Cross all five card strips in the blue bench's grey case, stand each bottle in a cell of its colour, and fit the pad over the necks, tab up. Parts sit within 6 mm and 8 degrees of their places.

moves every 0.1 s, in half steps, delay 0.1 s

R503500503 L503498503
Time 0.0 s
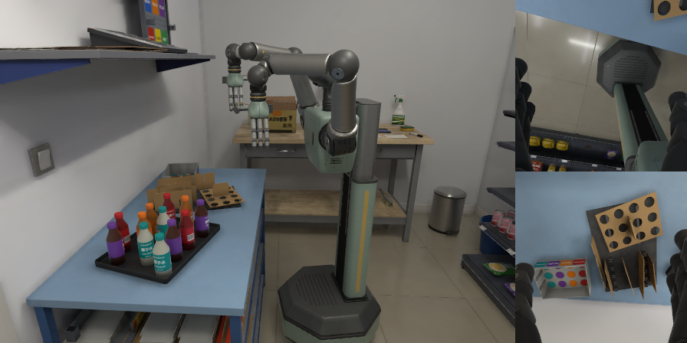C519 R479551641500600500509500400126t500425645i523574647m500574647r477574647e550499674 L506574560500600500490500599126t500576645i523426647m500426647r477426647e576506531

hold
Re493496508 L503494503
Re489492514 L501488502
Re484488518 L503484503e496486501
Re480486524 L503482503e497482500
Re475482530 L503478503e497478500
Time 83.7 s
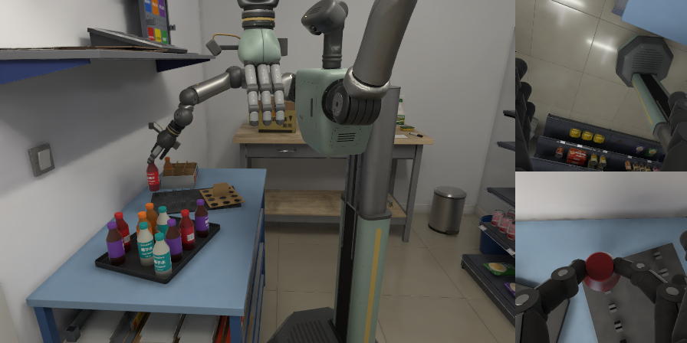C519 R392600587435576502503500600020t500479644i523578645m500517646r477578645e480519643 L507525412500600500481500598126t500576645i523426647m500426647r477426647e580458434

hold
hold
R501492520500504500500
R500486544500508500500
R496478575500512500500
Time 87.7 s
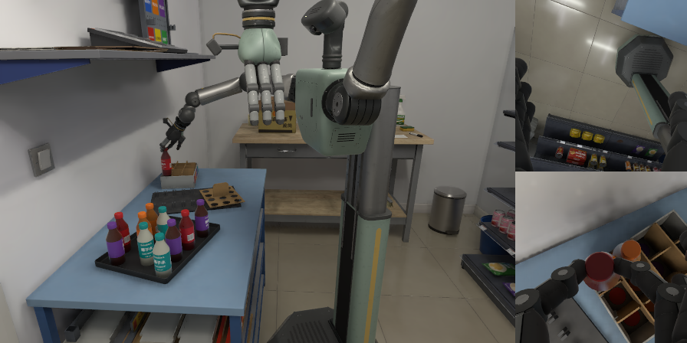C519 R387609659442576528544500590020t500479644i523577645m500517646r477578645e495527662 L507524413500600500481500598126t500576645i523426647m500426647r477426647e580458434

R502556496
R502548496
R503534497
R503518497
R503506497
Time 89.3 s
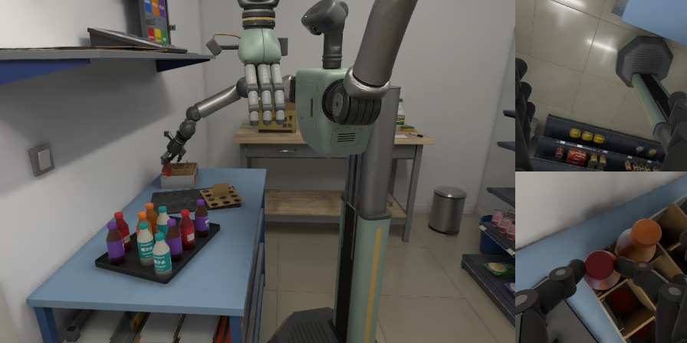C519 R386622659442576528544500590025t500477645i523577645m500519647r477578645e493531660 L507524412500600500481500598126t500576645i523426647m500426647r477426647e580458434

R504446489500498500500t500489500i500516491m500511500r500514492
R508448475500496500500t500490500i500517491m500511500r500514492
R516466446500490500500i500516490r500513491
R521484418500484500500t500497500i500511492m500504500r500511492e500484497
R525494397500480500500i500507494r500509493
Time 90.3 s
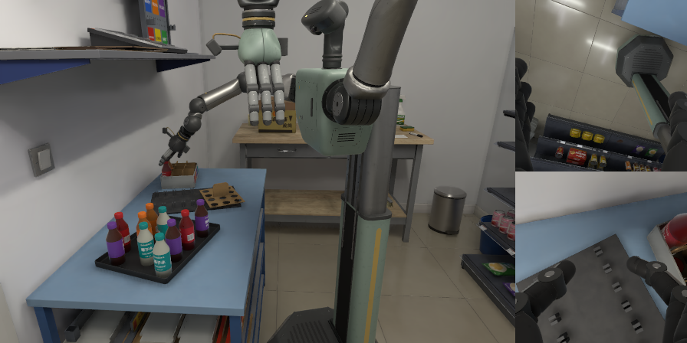C519 R398612614436576510516500599048t500466645i523600632m500532647r477603629e491526658 L507524412500600500481500598126t500576645i523426647m500426647r477426647e580458434

R531498380500474500500e465492464
R530498381498476501500e465492459
R532498377498476501500e462496453
R533498381500476500500
R531498380499476498500
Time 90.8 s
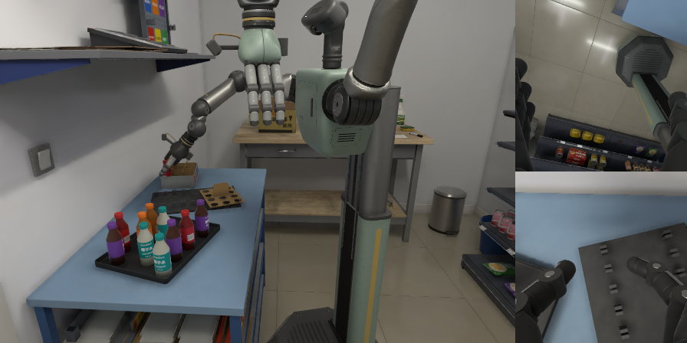C519 R406612580435576495492500600048t500466645i523600632m500532647r477603629e482524646 L507525412500600500481500598126t500576645i523426647m500426647r477426647e580458434

R531498380499476498500
R531498380500476500500
R531498380500476500500
R531498380500476500500e467498424
R531500382500476500500e470498421
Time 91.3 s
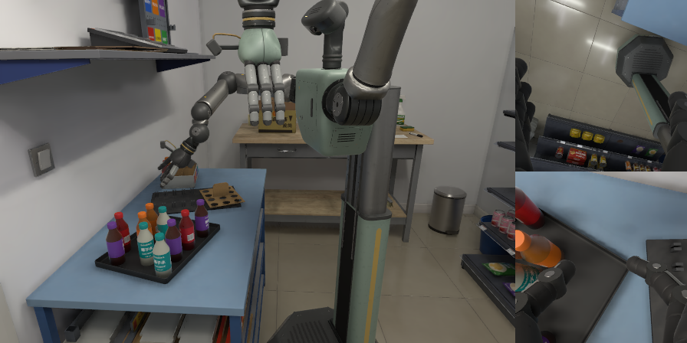C519 R414612545438576480470500595048t500466645i523600632m500532647r477603629e472524627 L507524412500600500481500598126t500576645i523426647m500426647r477426647e580458434

R529498389498476501500e477502431
R528500398497476500500
R523502417499484498500
R518506434
R514508453
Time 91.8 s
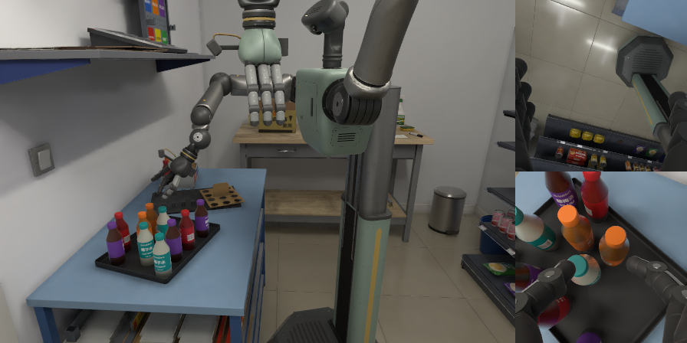C519 R421613519443576470454501589048t500466645i523600632m500532647r477603629e467526609 L507525412500600500481500598126t500576645i523426647m500426647r477426647e580458433

R510506471
R506500488
hold
hold
hold
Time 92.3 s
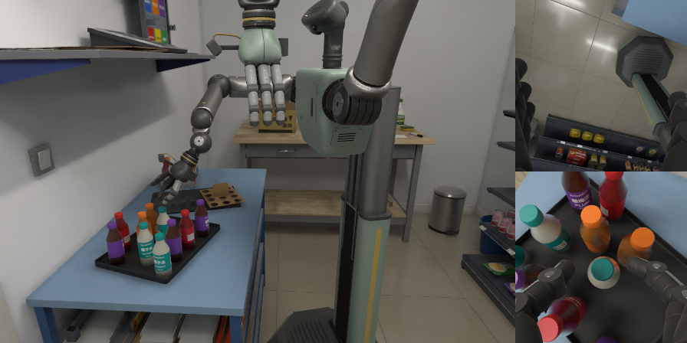C519 R422614515443576470455501589048t500466645i523600632m500532647r477603629e467527605 L507525412500600500481500598126t500576645i523426647m500426647r477426647e580458433

hold
hold
hold
R501500504
hold
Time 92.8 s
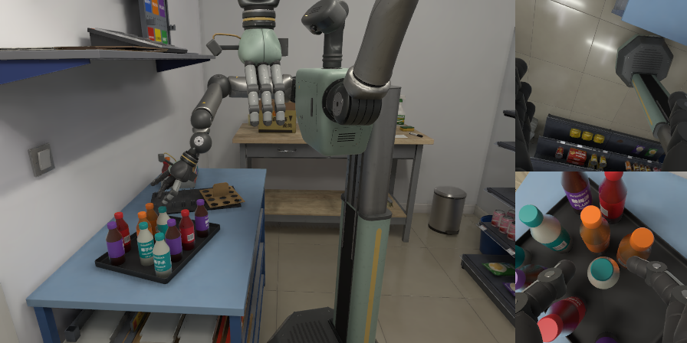C519 R422614515443576470455501589048t500466645i523600632m500532647r477603629e467527605 L507525412500600500481500598126t500576645i523426647m500426647r477426647e580458433

hold
hold
hold
R501512502t500503500i500503498m500496500
R503528500501500502500t500505500m500495500
R504536502m500495500
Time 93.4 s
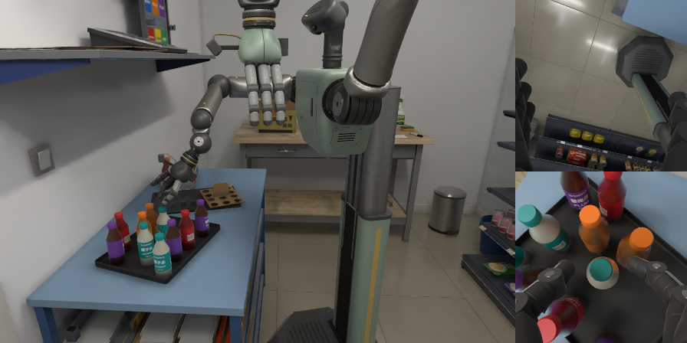C519 R422616515442576470455500589046t500467645i523601631m500531647r477603629e466529605 L507525412500600500481500598126t500576645i523426647m500426647r477426647e580458433

R504534502t500505500m500495500
R503524503t500505500m500495500
R503514503t500505500m500495500
R503506503t500505500m500495500
Rt500505500m500495500
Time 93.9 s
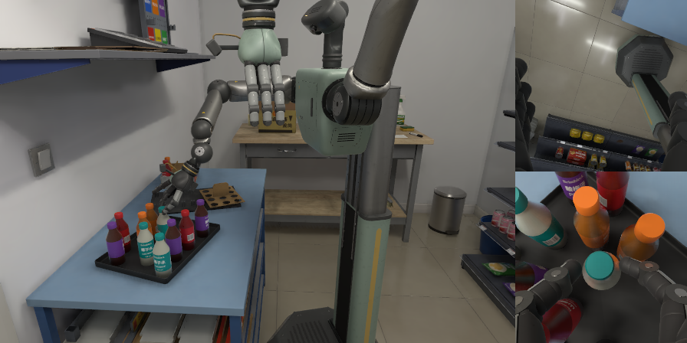C519 R422623515442576471455500589032t500474645i523602629m500523647r477603629e466532604 L507525412500600500481500598126t500576645i523426647m500426647r477426647e580458433

Rt500505500m500495500
Rt500505500m500495500
Rt500505500m500495500
Rt500503499m500495498
Rt500508497i500496504m500485494r500497502
Rt500514494i500494505m500477489r500494505
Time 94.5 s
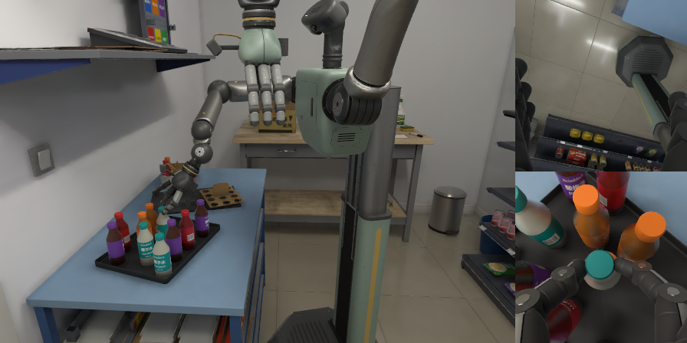C519 R422623515442576471455500589023t500478645i523602629m500519647r477603629e466532604 L507525412500600500481500598126t500576645i523426647m500426647r477426647e580458433

Rt500517493i500494505m500475488r500493505
Ri500494505m500475489r500494505
Ri500494505r500494505
Ri500493505r500493505
R501494502
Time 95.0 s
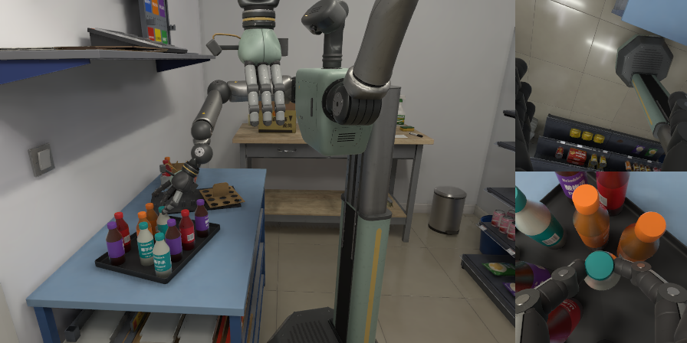C519 R422623515442576471455500589020t500479644i523594636m500517646r477594636e466532604 L507525412500600500481500598126t500576645i523426647m500426647r477426647e580458433

R501486502i500496503r500494504
R501466502i500495503r500493504
R503444503
R503412503i500498501
R503384503i500498501r500496502
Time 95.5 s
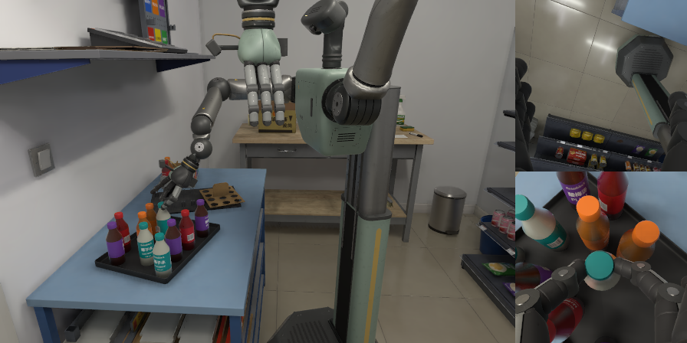C519 R422615515442576471455500589020t500479644i523586642m500517646r477584642e467526606 L507525412500600500481500598126t500576645i523426647m500426647r477426647e580458433

R503372503i500497501r500496502
R502378506
R499406518500502500500i500497502r500497501
R495434538500504500500i500496502e513460526
R488464568500512500500
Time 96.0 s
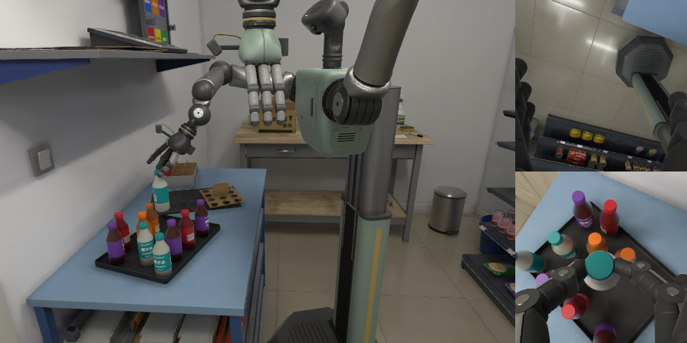C519 R422586517442576471455500589020t500479644i523583643m500517646r477580644e470510611 L507525412500600500481500598126t500576645i523426647m500426647r477426647e580458433

R483484596500518500500i500499500r500498501
R479496617500520500500i500499500
R478496626500522500500i500498500
R479496627500522500500
R478496628500522500500e534506578
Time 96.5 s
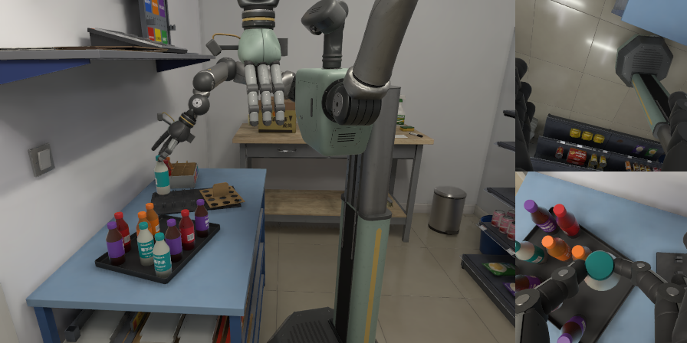C519 R415583546438576481472500596020t500479644i523579645m500517646r477577645e476511632 L507524412500600500481500598126t500576645i523426647m500426647r477426647e580458434

R477498624501522502500e538506572
R477498627501522502500e540508568
R478498626500522500500
R478496626500522500500
R478498623500522500500
